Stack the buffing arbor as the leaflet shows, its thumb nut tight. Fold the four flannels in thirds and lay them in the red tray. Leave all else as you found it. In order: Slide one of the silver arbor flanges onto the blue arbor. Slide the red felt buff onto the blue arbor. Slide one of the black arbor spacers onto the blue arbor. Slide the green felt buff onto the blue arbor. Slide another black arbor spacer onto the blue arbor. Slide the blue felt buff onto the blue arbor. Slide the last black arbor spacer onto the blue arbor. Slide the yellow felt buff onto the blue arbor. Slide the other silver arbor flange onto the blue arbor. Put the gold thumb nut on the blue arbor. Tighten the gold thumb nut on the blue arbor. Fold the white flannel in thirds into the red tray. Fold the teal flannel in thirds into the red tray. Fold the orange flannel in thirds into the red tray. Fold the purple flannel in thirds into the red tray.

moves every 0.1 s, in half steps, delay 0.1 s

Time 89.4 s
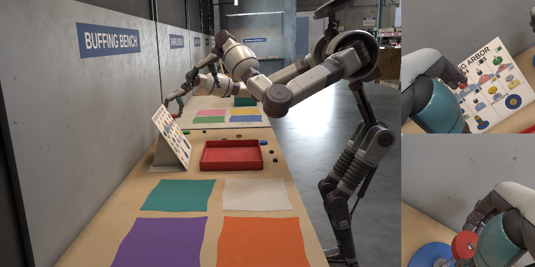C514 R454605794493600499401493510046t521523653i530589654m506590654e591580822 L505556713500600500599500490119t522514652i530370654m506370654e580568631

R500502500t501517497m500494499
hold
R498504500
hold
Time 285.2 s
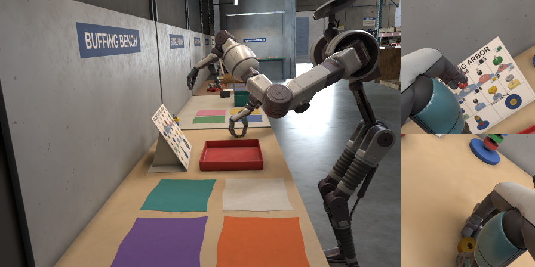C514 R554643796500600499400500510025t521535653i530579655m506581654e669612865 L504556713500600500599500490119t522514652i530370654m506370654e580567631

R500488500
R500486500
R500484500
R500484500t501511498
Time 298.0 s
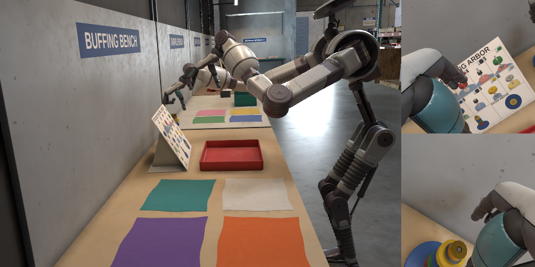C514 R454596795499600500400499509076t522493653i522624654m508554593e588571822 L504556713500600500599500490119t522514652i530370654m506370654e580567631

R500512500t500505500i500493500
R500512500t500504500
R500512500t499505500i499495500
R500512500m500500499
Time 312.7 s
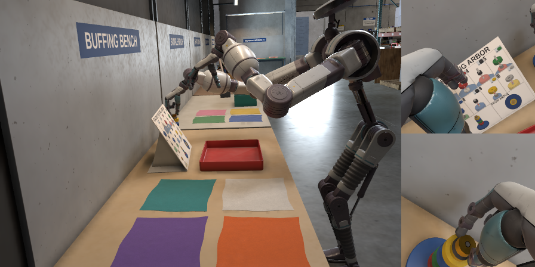C514 R454603795499600500400499509004t505541654i539576655m509556586e589575821 L504556713500600500599500490119t522514652i530370654m506370654e580567631

Rt512502499i491498498
Rt513504499i491497498
Rt513505498i492496498
Rt511506498i493494498
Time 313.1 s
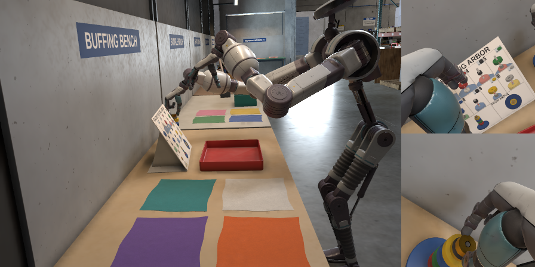C514 R454603795499600500400499509013t515536654i528582655m509556586e589575821 L504556713500600500599500490119t522514652i530370654m506370654e580567631

Rt509507498
Rt503497500i497503500
Rt501495500i499506500
Rt498496500i502505500
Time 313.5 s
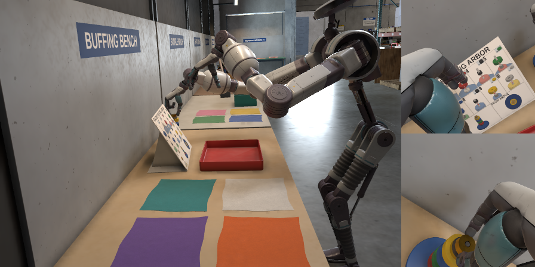C514 R454603795499600500400499509018t521532653i523586655m509556586e589575821 L504556713500600500599500490119t522514652i530370654m506370654e580567631

Rt491499500i509501500
Rt484504500i516495500
Rt481509500i517491500
Rt487511500i512490500
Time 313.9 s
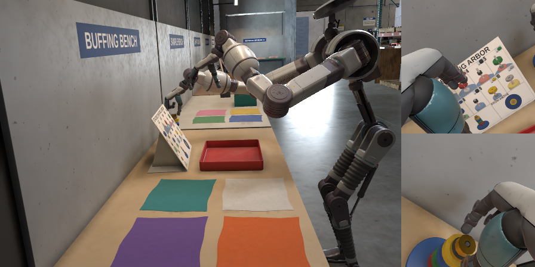C514 R454603795499600500400499509018t508532654i536585655m509556586e589575821 L504556713500600500599500490119t522514652i530370654m506370654e580567631

Rt497511499i504491499
Rt505511500i497491499
Rt508509500i494491499
Rt507505500i495495499
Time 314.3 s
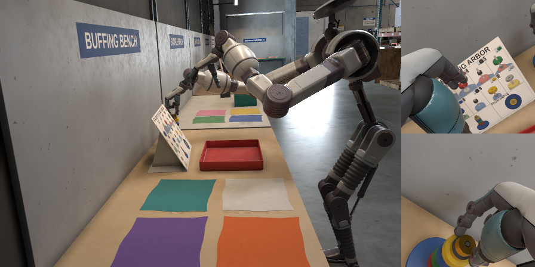C514 R454603795499600500400499509001t502544653i542574655m509556586e589575821 L504556713500600500599500490119t522514652i530370654m506370654e580567631

Rt508503500
Rt509503500i495497498
Rt510502499i493498498
Rt512502499i492498498
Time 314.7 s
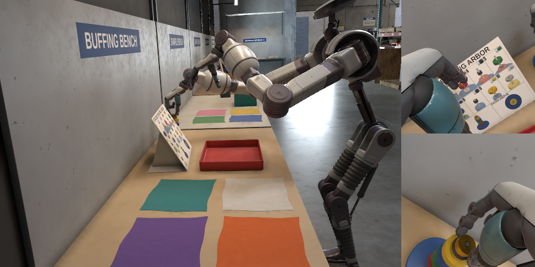C514 R454603795499600500400499509006t506541654i537578655m509556586e589575821 L504556713500600500599500490119t522514652i530370654m506370654e580567631

Rt513503498i491497498
Rt513504498i492496498
Rt511506498i492495498
Rt509507498
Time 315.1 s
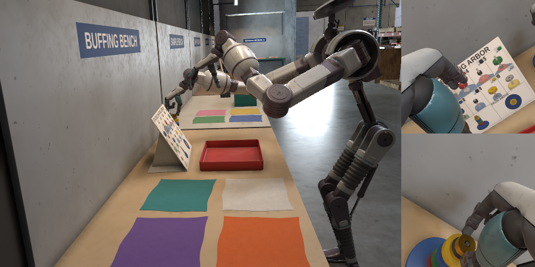C514 R454603795499600500400499509014t517535653i526582655m509556586e589575821 L504556713500600500599500490119t522514652i530370654m506370654e580567631

Rt504498500i496502500
Rt502495500i499505500
Ri500505500
Rt495497500i506503500
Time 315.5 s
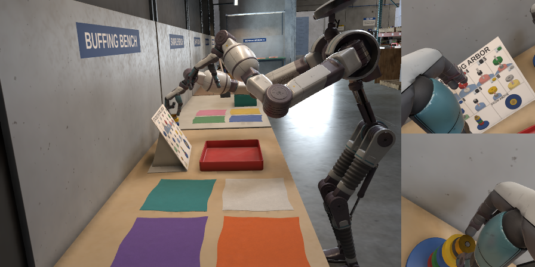C514 R454603795499600500400499509020t521531653i523587655m509556586e589575821 L504556713500600500600500490119t522514652i530370654m506370654e580567631

Rt486502500i513498500
Rt481508500i518493500
Rt483511499i515490500
Rt493510500i507491500
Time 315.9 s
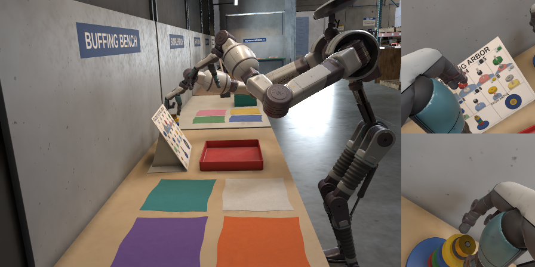C514 R454603795499600500400499509012t502536653i542582655m509556586e589575821 L504556713500600500599500490119t522514652i530370654m506370654e580567631

Rt502510500i499491499
Rt507510500i494491499
Rt508506500
Rt507504500
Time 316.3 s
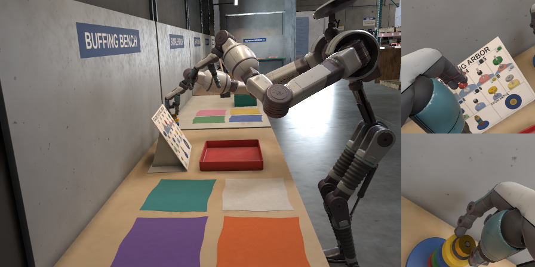C514 R454603795499600500400499509001t502544653i541575655m509556586e589575821 L504556713500600500599500490119t522514652i530370654m506370654e580567631

Rt508503500i495496498
R500502500t510502499i494498498
Rt511502499i492498498
Rt513502499i492498498
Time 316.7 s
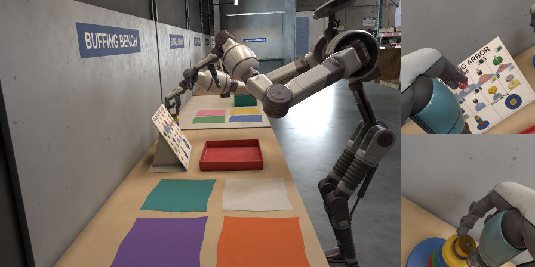C514 R454603795499600500400499509007t507539653i536579655m509556586e589575821 L504556713500600500599500490119t522514652i530370654m506370654e580567631

Rt513504498i491497498
Rt513505498i492495498
Rt511507498i493494498
Rt506499500i496501500
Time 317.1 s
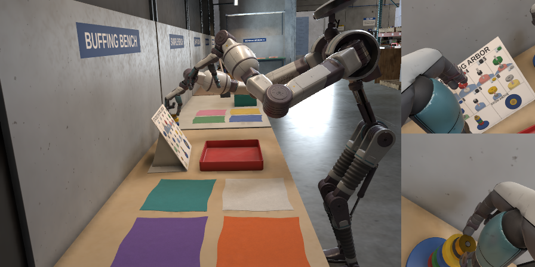C514 R454603795499600500400499509015t519535653i525583655m509556586e589575821 L504556713500600500599500490119t522514652i530370654m506370654e580567631

Rt503497500i498504500
Rt501495500i500505500
Rt497496500i503504500
Rt489500500i510500500
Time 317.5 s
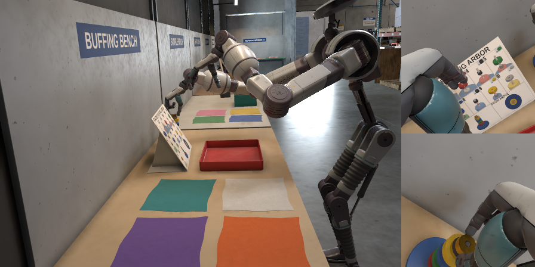C514 R454603795499600500400499509021t521530653i524588655m509556586e589575821 L504556713500600500599500490119t522514652i530370654m506370654e580567631

Rt482506500i516494500
Rt482510500i517490500
Rt489511500i510490500
Rt499510499i502491499
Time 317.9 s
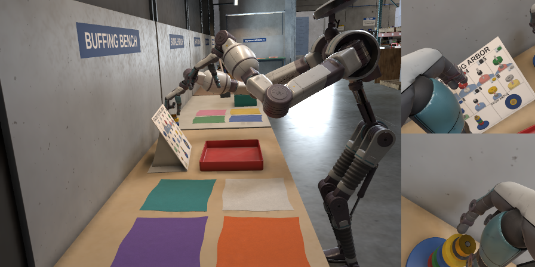C514 R454603795499600500400499509012t501536654i542581655m509556586e589575821 L504556713500600500599500490119t522514652i530370654m506370654e580567631

Rt506510500i496491499
Rt508509500i495492499
Rt507505500i495495499
Rt508503500i495496499
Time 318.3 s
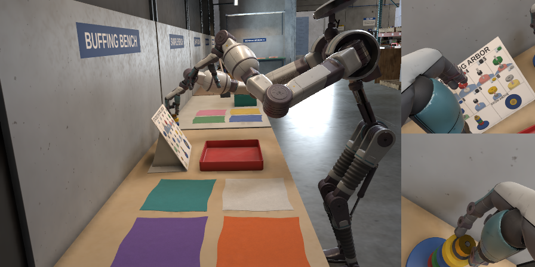C514 R454603795499600500400499509001t502544653i541575655m509556586e589575821 L504556713500600500599500490119t522514652i530370654m506370654e580567631

Rt509502499i494497498
Rt511502499i493498498
Rt512503499i492498498
Rt513504499i492497498
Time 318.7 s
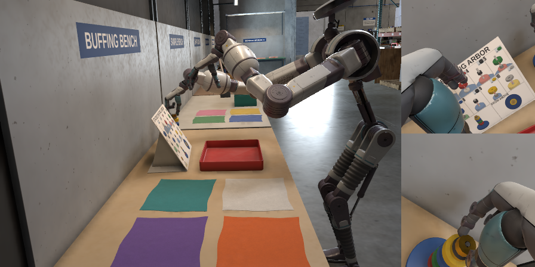C514 R454604795499600500400499509008t508539653i535579655m509556586e589575821 L504556713500600500599500490119t522514652i530370654m506370654e580567631

Rt512505498i492496498
Rt511506498i493494498
Rt509507498
Rt504497500i497503500
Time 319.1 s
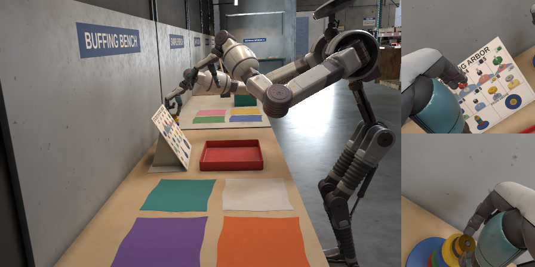C514 R454604795499600500400499509014t519535653i525583655m509556586e589575821 L504556713500600500599500490119t522514652i530370654m506370654e580567631

Rt502495500i499506500
Rt500495500i501505500
Rt492498500i507502500
Rt484503500i514497500
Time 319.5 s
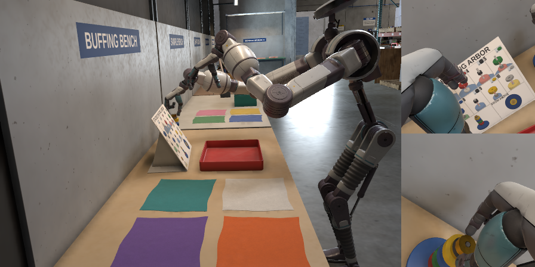C514 R454603795499600500400499509022t519530653i526588655m509556586e589575821 L504556713500600500600500490119t522514652i530370654m506370654e580567631

Rt481509500i518492500
Rt486511499i514490500
Rt495510500i505491500
Rt503510500i497491499
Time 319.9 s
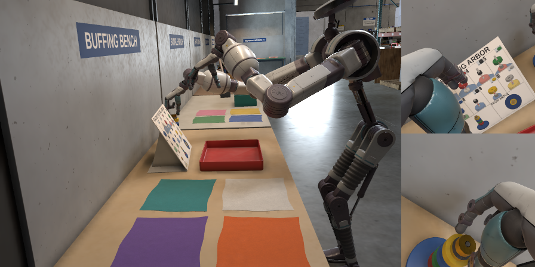C514 R454603795499600500400499509009t500539653i544579655m509556586e589575821 L504556713500600500599500490119t522514652i530370654m506370654e580567631

Rt507510500i494491499
Rt508506500
Rt507504500i496496499
Rt508503499i495497498
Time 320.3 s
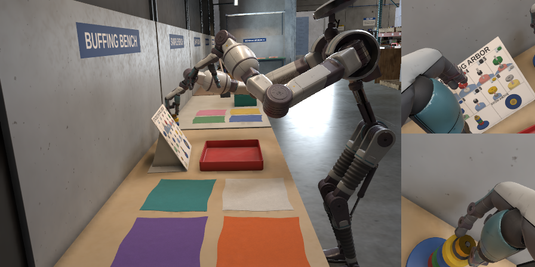C514 R454603795499600500400499509002t503543654i540575655m509556586e589575821 L504556713500600500599500490119t522514652i530370654m506370654e580567631

Rt510502499i494498498
Rt512502499i493498498
Rt513503499i492498498
Rt513504498i491497498
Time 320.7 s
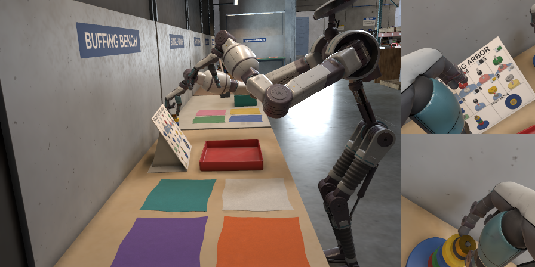C514 R454603795499600500400499509011t510537653i533580655m509556586e589575821 L504556713500600500599500490119t522514652i530370654m506370654e580567631

Rt512506498i492495498
Rt510507498i493494498
Rt505499500i496502500
Rt502496500i498504500
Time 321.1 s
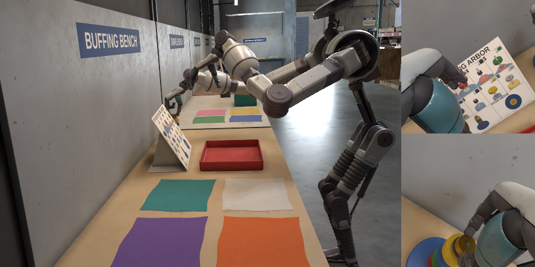C514 R454604795499600500400499509015t520534653i524583655m509556586e589575821 L504556713500600500599500490119t522514652i530370654m506370654e580567631

Rt501495500i500505501
Rt495497500i504503500
Rt488501500i512499500
Rt482507500i518494500
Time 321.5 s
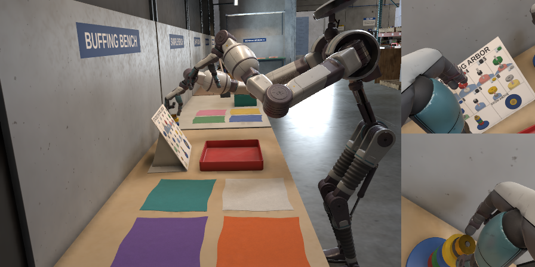C514 R454603795499600500400499509021t516530653i528587655m509556586e589575821 L504556713500600500599500490119t522514652i530370654m506370654e580567631

Rt483511500i517491500
Rt491510500i509491500
Rt500510500i500491499
Rt506510500i494490499
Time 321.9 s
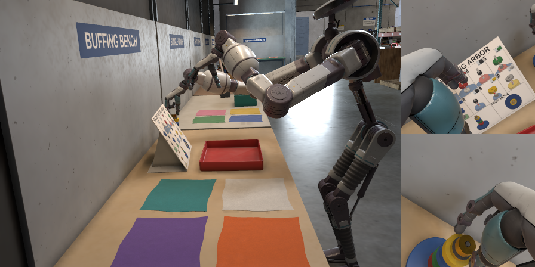C514 R454603795499600500400499509005t500541653i544577655m509556586e589575821 L504556713500600500599500490119t522514652i530370654m506370654e580567631

Rt507509499i494491498
Rt507505500i496495499
Rt508504500i496496498
Rt509503500i495497498
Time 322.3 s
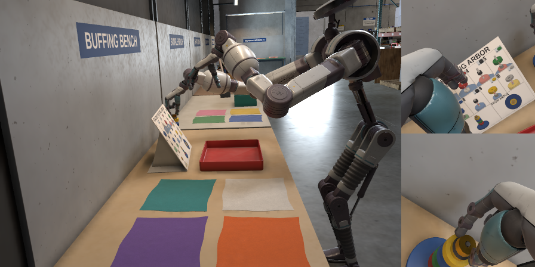C514 R454603795499600500400499509003t503542653i540575655m509556586e589575821 L504556713500600500599500490119t522514652i530370654m506370654e580567631

Rt509503499i494497498
Rt510503499i494497498
Rt510504499i494496498
Rt509504499i494496498
